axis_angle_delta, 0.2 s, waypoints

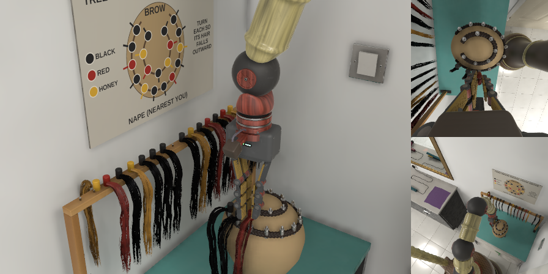R 500 152 1005, -1 0 -100, -96 -28 1, 12. Base. Camera 15 746 1543, 64 -62 -45, -70 -72 0

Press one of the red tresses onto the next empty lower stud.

position: 0.1 -0.2 -0.7; rotation: -0.63 -0.77 -0.07 0.4; gripper: 0.0
